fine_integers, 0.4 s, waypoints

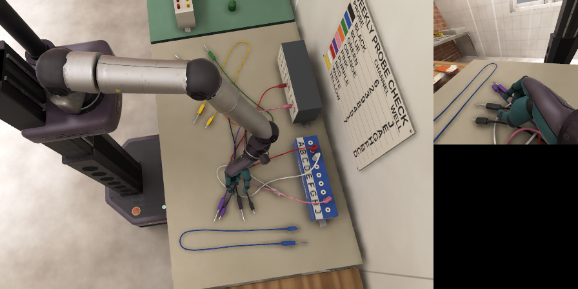R 470 -279 43, -1 -67 -74, -100 2 0, 15, tips 15 26 124, 15 68 126, 6 43 74, -10 40 66, -21 39 59. Base. Camera 422 -490 1168, 0 33 -94, 99 -14 -5
46959,-27868,4259,17702,-18112,6834,1454,1522,2601,12433,1509,6766,12557,615,4343,7422,-988,4016,6611,-2139,3857,5914,0,0,0

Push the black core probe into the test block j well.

46946,-26377,4854,17678,-18111,6806,1408,1506,2615,12432,1479,6758,12549,576,4359,7441,-994,4015,6622,-2074,3870,5863,10,4,0
